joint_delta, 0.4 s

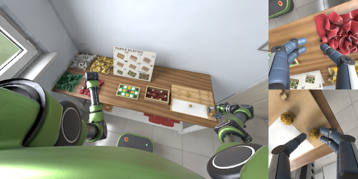R joints 48 39 35 38 -88 66, 503 -595 833, 0 0 -100, -52 -86 0, 31, tips 0 -25 145, 12 24 147, -12 24 147. L joints 26 1 108 -26 -78 -140, 453 449 943, 0 0 -100, 39 92 0, 32, tips 0 25 145, 12 -24 146, -12 -24 147. Torso joints 720. Base. Camera 98 14 1709, 48 12 -87, 23 -97 0

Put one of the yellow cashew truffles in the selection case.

R500501498500502499489t500506500i500493500m500493500 L500500500500500500501t500500500i500501500m500500500 B500500500
